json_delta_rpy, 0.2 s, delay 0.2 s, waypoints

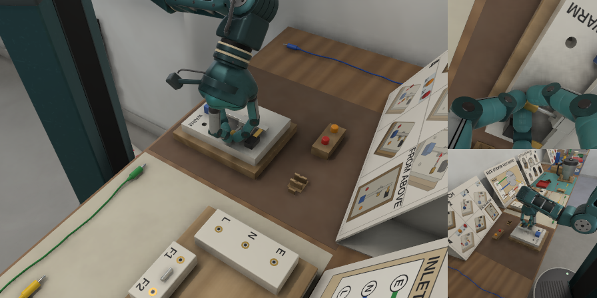R 305 -250 56, 0 1 -100, 50 87 0, 4, tips 0 -5 151, 12 7 152, -11 7 152. Base. Camera 373 -803 586, -10 69 -71, 99 11 -4

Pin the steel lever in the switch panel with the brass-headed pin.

{"arm": {"position": {"x": 4.8, "y": 7.2, "z": -0.3}, "rotation": {"roll": -0.5, "pitch": -0.2, "yaw": 0.0}, "grip": 0.00, "thumb": {"thumb_x": 0.0, "thumb_y": 6.8, "thumb_z": -4.1}, "index": {"index_x": -15.0, "index_y": -7.0, "index_z": -8.0}, "middle": {"middle_x": 15.0, "middle_y": -7.0, "middle_z": -8.1}}, "base": {"forward": 0.7, "left": 0.0, "turn_left": 0.0}}
